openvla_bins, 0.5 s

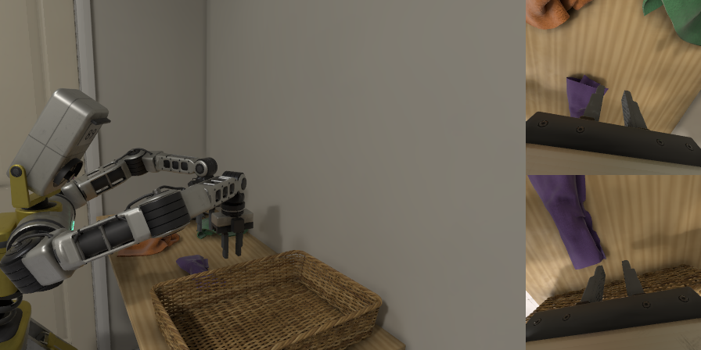R -90 225 1016, -4 98 21, 87 -7 48, 30. L -197 178 1201, -4 98 21, 88 -7 48, 30. Base. Camera 532, 4 -98 -21

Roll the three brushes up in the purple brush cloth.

119 155 130 128 130 128 55 138 162 112 128 128 128 56 128 128 128
